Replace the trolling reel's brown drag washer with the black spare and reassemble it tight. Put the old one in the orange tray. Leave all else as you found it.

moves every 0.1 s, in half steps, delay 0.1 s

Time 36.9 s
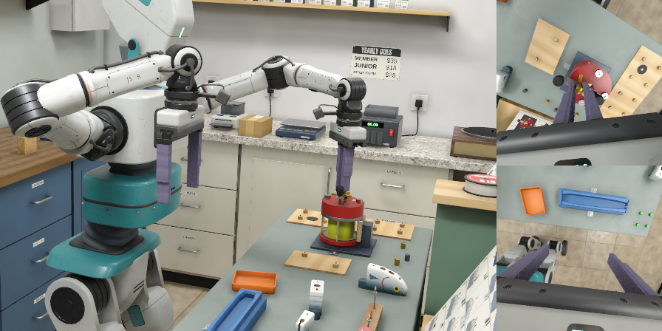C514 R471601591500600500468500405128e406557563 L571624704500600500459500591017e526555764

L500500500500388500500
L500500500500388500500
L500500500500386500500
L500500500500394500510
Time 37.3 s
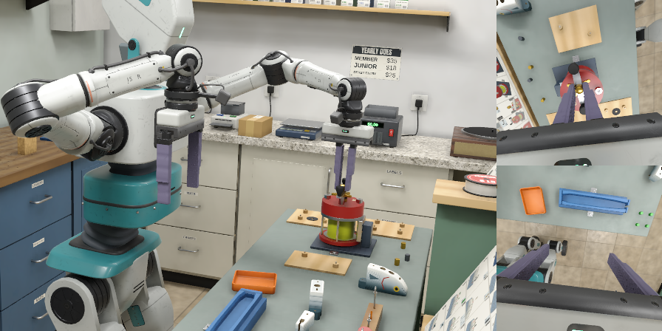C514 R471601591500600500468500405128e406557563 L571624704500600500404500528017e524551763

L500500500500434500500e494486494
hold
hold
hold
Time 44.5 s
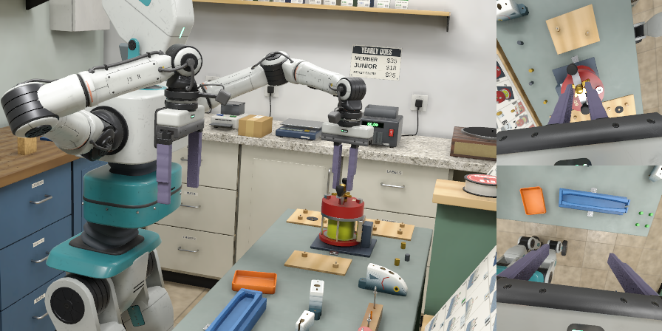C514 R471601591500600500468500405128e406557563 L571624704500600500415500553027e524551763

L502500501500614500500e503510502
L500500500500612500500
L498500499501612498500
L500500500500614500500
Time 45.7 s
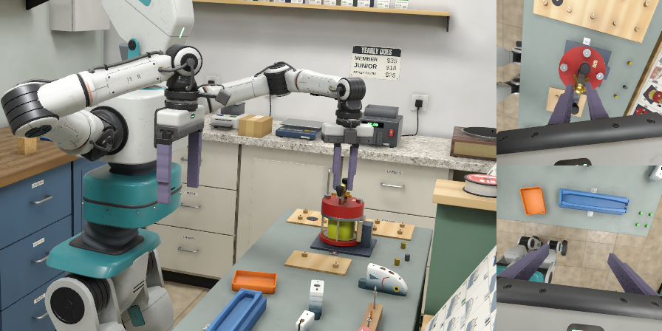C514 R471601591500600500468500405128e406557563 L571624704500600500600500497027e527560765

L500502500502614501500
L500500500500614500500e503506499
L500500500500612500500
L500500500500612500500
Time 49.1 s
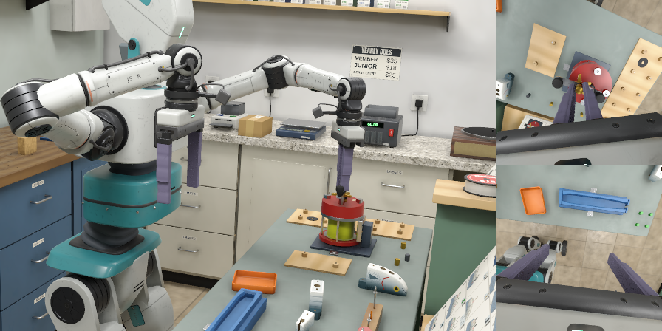C514 R471601591500600500468500405128e406557563 L571624704500600500469500595017e525554764

L500498500500388500500
L500496500500386500500
L500496500500386500500e491478492
L500496500500396500500
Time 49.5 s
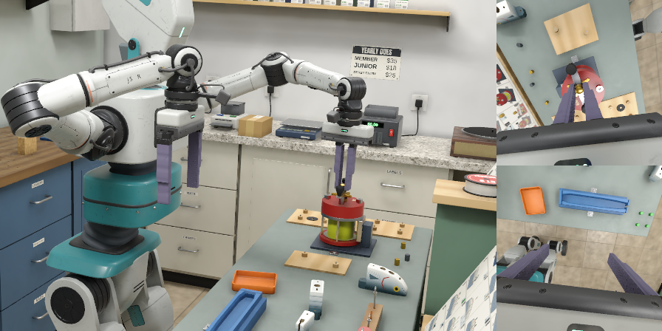C514 R471601591500600500468500405128e406557563 L571624704500600500407500537017e524551763

L500496500500436500500
L500500500500478500500
hold
L500500500
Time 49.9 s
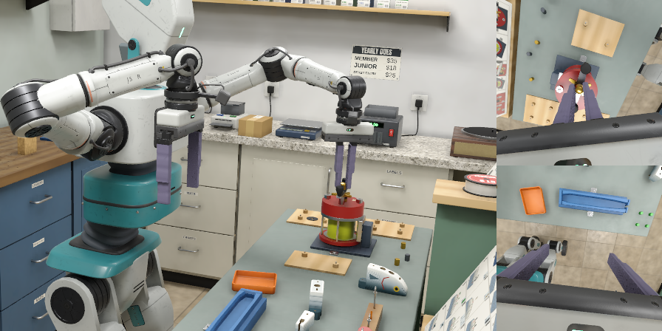C514 R471601591500600500468500405128e406557563 L571623704500600500401500488017e523548762

L500496500
L500486500
L500474500
L500466500
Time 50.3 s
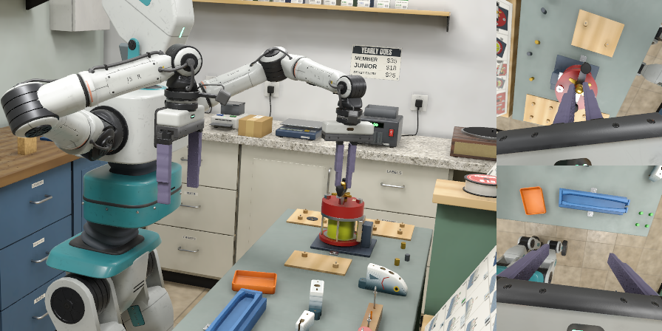C514 R471601591500600500468500405128e406557563 L571622704500600500401500488017e523548762

L504464505500502500500
L516472520500510500500
L530482534500520500500
L542492549502538501500
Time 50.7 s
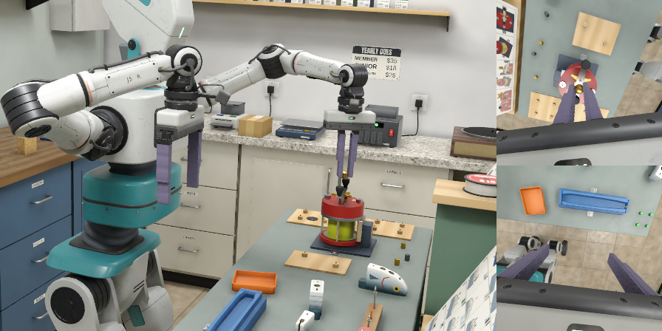C514 R471601591500600500468500405128e406557563 L572615705500600500401500490017e522546762

L552504563502558501500
L561518574500572500500
L567534583499582497500
L568552581499588497500
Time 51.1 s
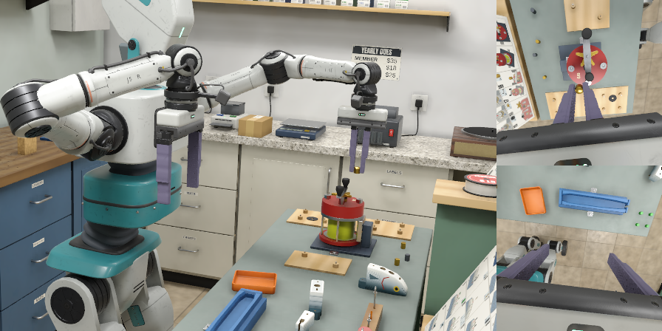C514 R471601591500600500468500405128e406557563 L583615719499600500405499532017e524552765

L564568574501590498500
L555584563501590498500
L545594551501588498500
L532598538501582498500
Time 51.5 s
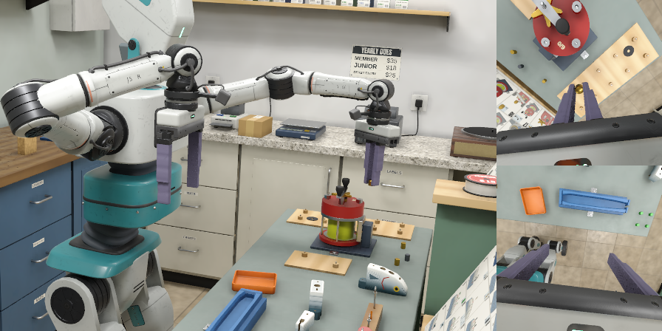C514 R471601591500600500468500405128e405557563 L597630736499600500446500584017e528564765

L523594523499576497500
L514582512499560497500
L508568506499542497500
L504550501501522498500
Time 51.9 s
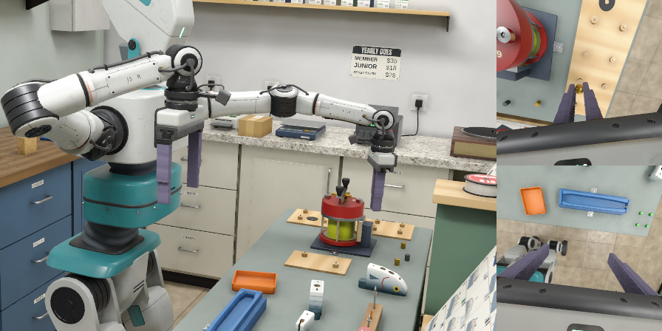C514 R471601591500600500468500405128e405557563 L602650742499600500499500600017e531576763

L502536501500508500500
L500526500
L500522500500500500511
L501512498
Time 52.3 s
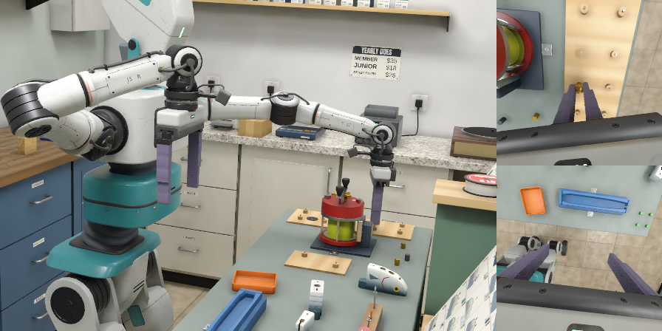C514 R471601591500600500468500405128e406557563 L603660743500600500509500600017e531581762

hold
hold
hold
hold
L500486500
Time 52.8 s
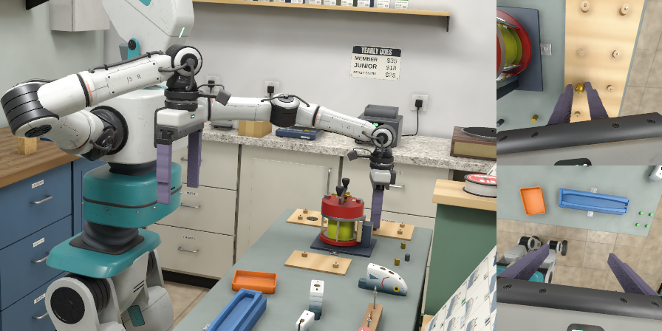C514 R471601591500600500468500405128e406557563 L603661742500600500509500600028e531582762

L500472500
L498452499500506500503
L497436498500516500500
L493420493500538500500
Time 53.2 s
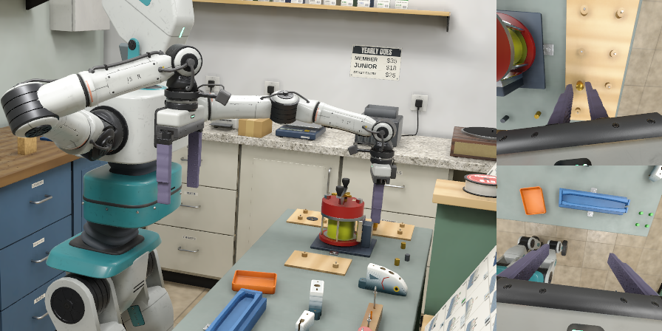C514 R471601591500600500468500405128e406557563 L603655742500600500511500599028e531579763

L486410486500562500500e494448508
L476404472500578500500e488440511
L464402460500586500500e489444509
L454410446501588503500
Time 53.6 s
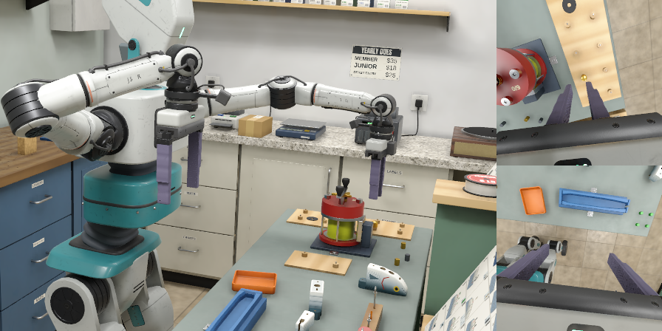C514 R471601591500600500468500405128e406557563 L600636739501600500552500586031e529567766

L445424435501588503500
L437440425499588502500
L433454420499586502500
L437470422499580502500
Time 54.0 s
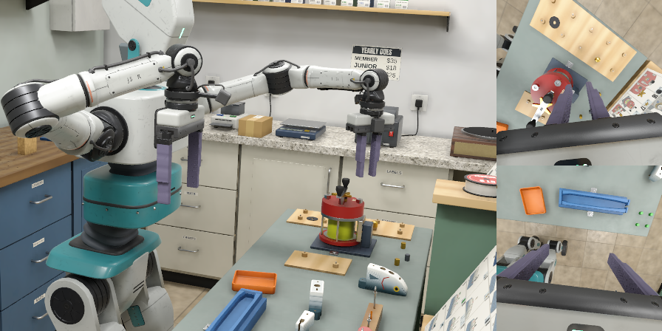C514 R471601591500600500468500405128e406557563 L588618725501600500594499534031e526558767

L440484427499572502500
L449496440499556502500
L460506452500538500500
L473514468500522500500
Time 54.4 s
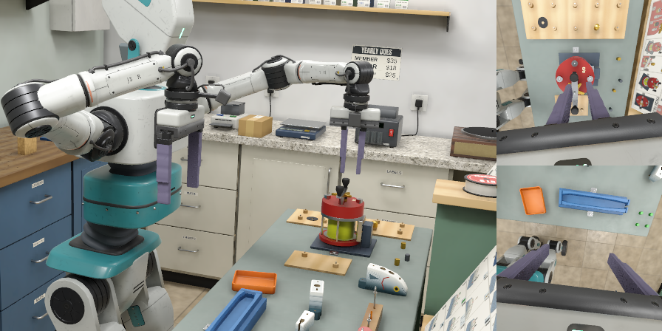C514 R471601591500600500468500405128e406557563 L575614709501600500598499480031e525555765

L485516483
L494510491499502502500
hold
hold
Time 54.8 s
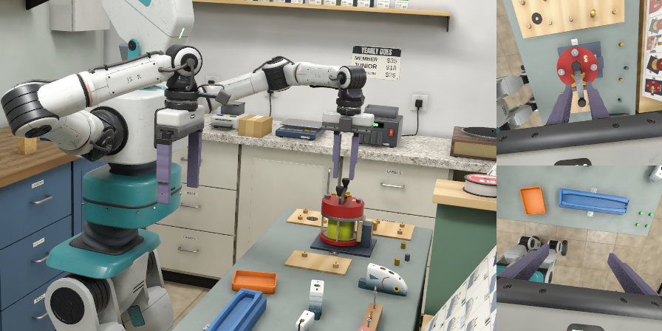C514 R471601591500600500468500405128e406557563 L571617704501600500595499470031e526556764

hold
L501512503
L502526501500498500500
L500534500
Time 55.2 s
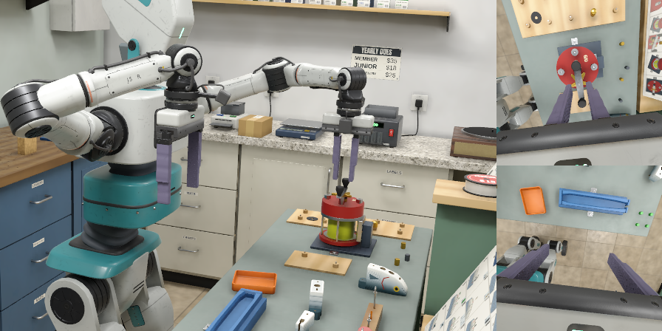C514 R471601591500600500468500405128e406557563 L571618704500600500595500470031e526556764

L500536500
L500532500e503508502
L500524500e502502501
L500512500
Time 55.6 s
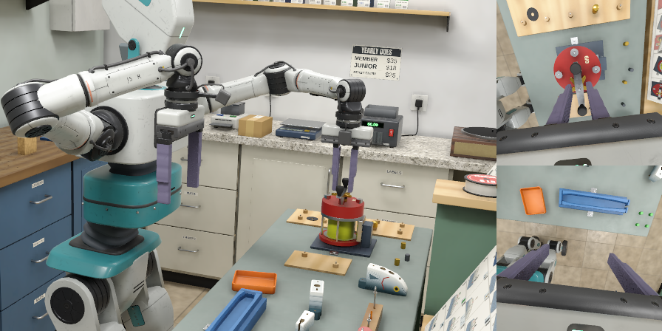C514 R471601591500600500468500405128e406557563 L571626704500600500596500470031e527559765

hold
L500500500
L500500500500500500478
hold
hold
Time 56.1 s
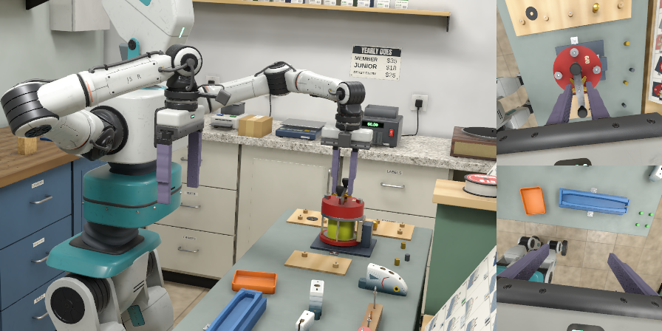C514 R471601591500600500468500405128e406557563 L571627704500600500595500470031e527559765

hold
hold
hold
L500486500
L500472500
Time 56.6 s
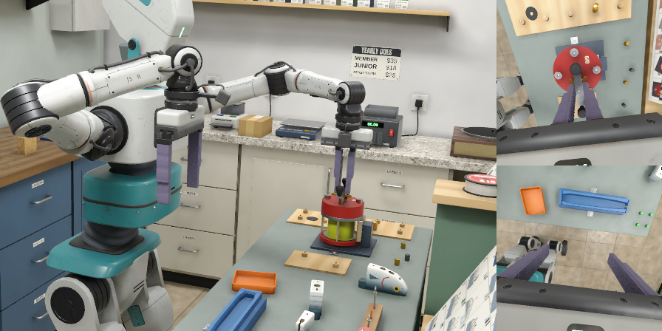C514 R471601591500600500468500405128e406557563 L571627704500600500595500470017e527559765

L499462497
L498462492
L496470473
L492484454
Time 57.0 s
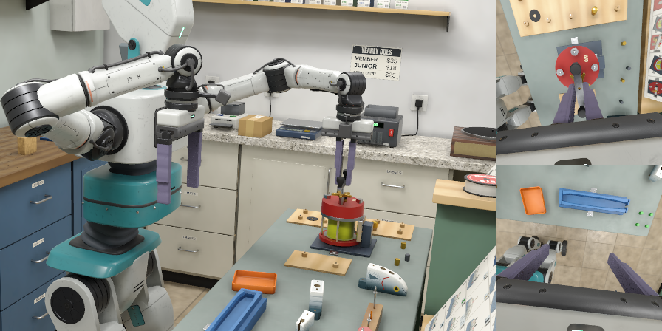C514 R471601591500600500468500405128e406557563 L571619703500600500595500470017e526557764

L489506433
L488526417
L487544407
L487560407
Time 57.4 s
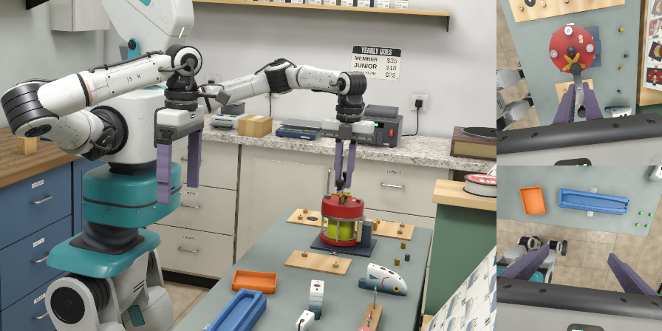C514 R471601591500600500468500405128e406557563 L569620689500600500595500470017e528557752

L487576415
L489588426
L493594442e499544447
L495594461
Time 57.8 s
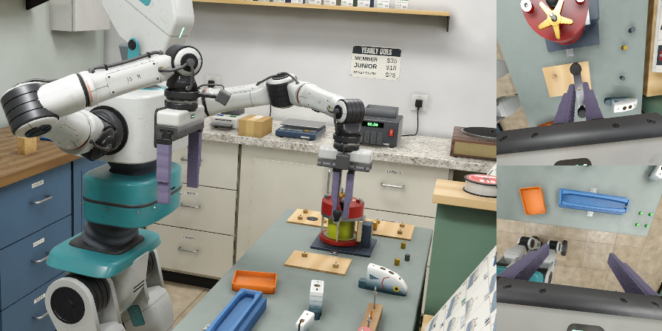C514 R471601591500600500468500405128e406557563 L566636670500600501595500470017e529565735

L497584476
L499568487
L501550496
L500536500
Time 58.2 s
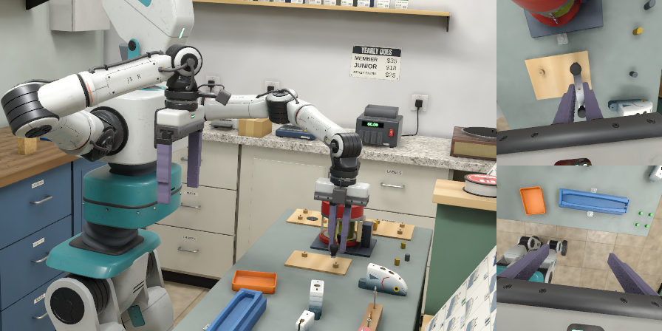C514 R471601591500600500468500405128e406557563 L565655664500600500596500470017e529575729

L500526500
L500520500500500500513
L500510500
hold
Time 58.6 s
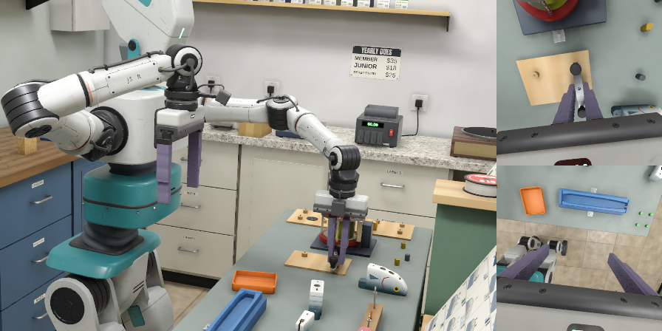C514 R471601591500600500468500405128e406557563 L565661664500600500596500470017e529578728

hold
hold
hold
L500486500
L500470500500500500536
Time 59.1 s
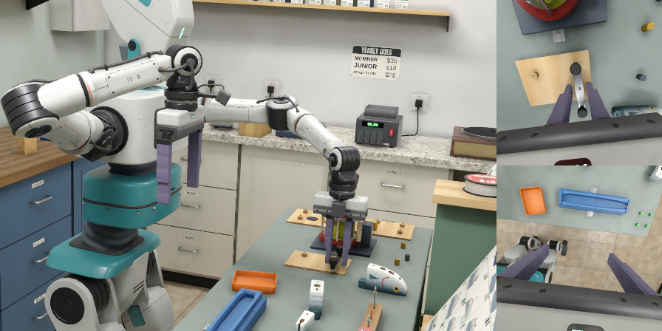C514 R471601591500600500468500405128e406557563 L565662664500600500596500470030e529578728

L500452500500502500500
L501438503500506500500
L502428508500528500500
L502420516501552503500
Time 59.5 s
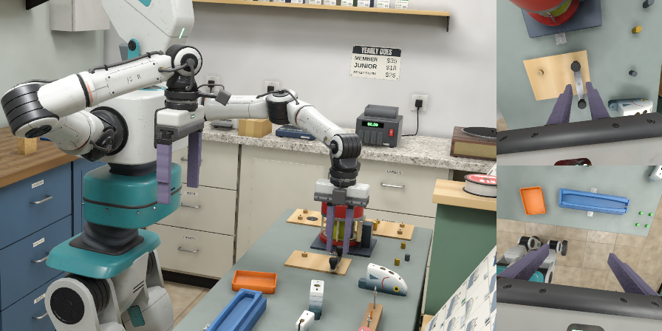C514 R471601591500600500468500405128e406557563 L565654664501600500595499469030e529573729

L504412534502574501500
L508408553500592500500
L511416574500600500500
L514430591502600501500e500466577
